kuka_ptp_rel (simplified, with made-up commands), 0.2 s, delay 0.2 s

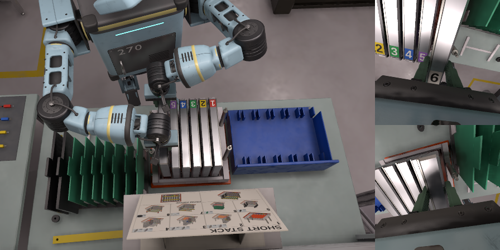R joints 105 17 -94 86 96 -88 85, 475 -42 1067, 0 0 -100, -27 -96 0, 35. L joints 119 14 -104 117 104 -73 83, 305 6 1069, 0 0 -100, -27 -96 0, 35. Torso joints 512. Base. Camera 810 -72 2119, -35 13 -93, 32 95 1

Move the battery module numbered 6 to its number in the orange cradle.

R: PTP_REL {A1 -1.61, A2 0.60, A3 -0.63, A4 0.65, A5 -1.53, A6 1.66, A7 0.09}
R: GRIP(0.0)
L: PTP_REL {A1 -1.48, A2 -1.18, A3 -1.53, A4 -0.26, A5 -2.22, A6 0.96, A7 1.03}
L: GRIP(0.0)
